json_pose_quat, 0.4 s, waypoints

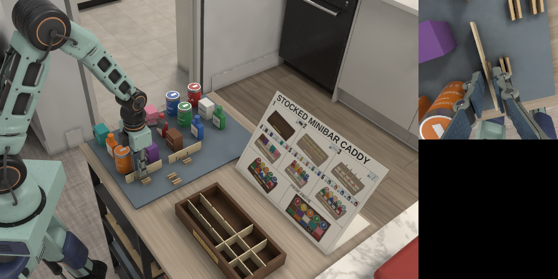R 301 257 932, 0 0 -100, 62 -79 0, 16. Base. Camera 541 -671 1909, -1 74 -67, 100 4 2
{"arm": {"position": [0.301, 0.257, 0.932], "rotation": [0.000, -0.946, -0.325, 0.002], "gripper": 0.016}, "base": [0.000, 0.000, 0.000]}

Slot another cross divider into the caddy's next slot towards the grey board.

{"arm": {"position": [0.301, 0.257, 0.929], "rotation": [0.001, -0.946, -0.325, 0.001]}}
